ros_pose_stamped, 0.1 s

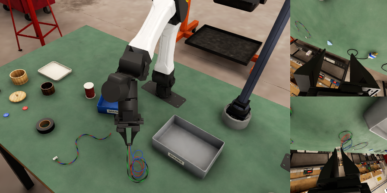R 383 -200 917, 44 40 -80, -68 73 0, 13. L 344 346 968, 40 -31 -86, 6 95 -31, 75. Camera 703 117 1532, -57 -46 -68, -64 77 2
right_pose: {position: {x: 0.3826, y: -0.2004, z: 0.9174}, orientation: {x: -0.347, y: 0.884, z: 0.113, w: 0.293}}
right_gripper: {position: 0.0130}
left_pose: {position: {x: 0.3439, y: 0.3465, z: 0.9680}, orientation: {x: -0.005, y: 0.965, z: -0.161, w: 0.207}}
left_gripper: {position: 0.0750}

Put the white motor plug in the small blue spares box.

right_pose: {position: {x: 0.3764, y: -0.2065, z: 0.9568}, orientation: {x: -0.284, y: 0.903, z: 0.094, w: 0.309}}
right_gripper: {position: 0.0094}
left_pose: {position: {x: 0.3440, y: 0.3464, z: 0.9680}, orientation: {x: -0.005, y: 0.965, z: -0.161, w: 0.207}}
